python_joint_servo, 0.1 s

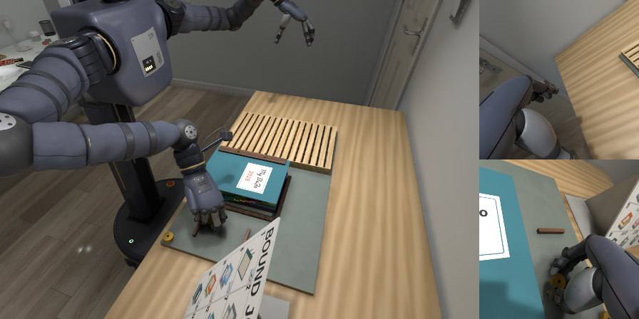R joints 98 69 -123 128 40 -82 115, 444 -348 27, 0 0 -100, 71 -70 0, 13, tips 16 32 123, 24 58 125, 6 63 126, -9 40 59, -21 39 54. L joints 59 62 -30 116 64 -97 37, 514 325 249, 0 0 -100, -100 0 0, 96, tips 15 12 123, 21 -106 124, 4 -106 125, -12 -107 122, -28 -104 102. Torso joints 635. Base. Camera 634 -723 578, -23 72 -65, 96 29 -2
right.servo_j([1.703, 1.205, -2.147, 2.238, 0.690, -1.424, 2.015])
right.gripper.move(0.013)
right.move_thumb(0.016, 0.032, 0.123)
right.move_index(0.024, 0.058, 0.125)
right.move_middle(0.006, 0.063, 0.126)
right.move_ring(-0.009, 0.040, 0.059)
right.move_little(-0.021, 0.039, 0.054)
left.servo_j([1.036, 1.077, -0.522, 2.021, 1.125, -1.693, 0.645])
left.gripper.move(0.096)
left.move_thumb(0.015, 0.012, 0.123)
left.move_index(0.021, -0.106, 0.124)
left.move_middle(0.004, -0.106, 0.125)
left.move_ring(-0.012, -0.107, 0.122)
left.move_little(-0.028, -0.104, 0.102)
torso.move(0.635)
base.move(0.000, 0.000, 0.000)

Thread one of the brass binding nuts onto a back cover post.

right.servo_j([1.709, 1.208, -2.143, 2.242, 0.697, -1.428, 2.009])
right.gripper.move(0.000)
right.move_thumb(0.016, 0.043, 0.120)
right.move_index(0.023, 0.054, 0.124)
right.move_middle(0.006, 0.055, 0.123)
right.move_ring(-0.010, 0.041, 0.057)
right.move_little(-0.021, 0.040, 0.052)
